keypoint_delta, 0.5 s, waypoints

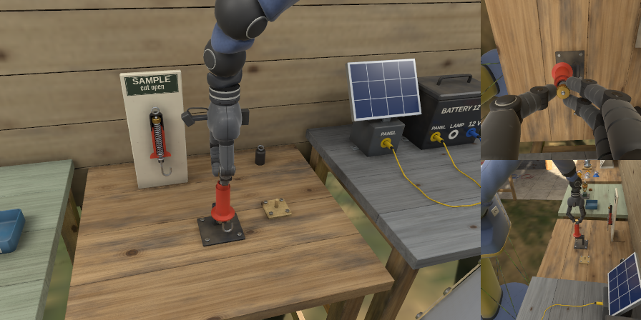R -22 465 637, 0 100 0, -15 0 99, 10, tips 0 -17 177, 15 17 178, -15 15 178. Base. Camera 678, 2 56 83, 100 -3 0

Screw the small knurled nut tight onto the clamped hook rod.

R498500500479501519518501485t500508497i500493498m500494497 B500500500
